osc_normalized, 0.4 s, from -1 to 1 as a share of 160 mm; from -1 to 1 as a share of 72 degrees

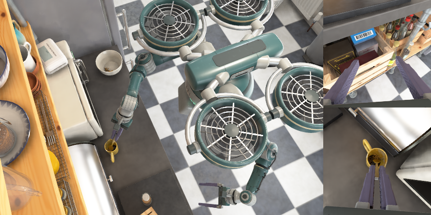R 500 -10 1028, 47 19 -86, 61 -78 16, 9. L 218 369 865, 66 -44 -61, -47 -88 13, 80. Camera 469 435 2260, -17 -37 -91, -92 40 1

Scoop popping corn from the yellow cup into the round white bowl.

[0.050, -0.076, -0.033, 0.160, 0.028, 0.045, 1.00, 0.000, 0.000, 0.000, 0.000, 0.000, 0.000, -1.00]
